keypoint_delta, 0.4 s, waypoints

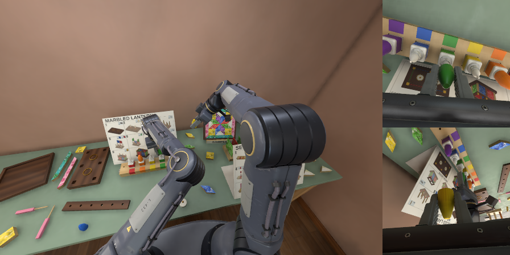R 13 411 476, -55 82 13, -23 0 -97, 24. L -184 609 457, 1 100 0, -93 1 -37, 24. Base. Camera 735, 0 67 74, 100 0 0

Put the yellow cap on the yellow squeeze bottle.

R500500500499500494501500505 L500521499506501503495500503
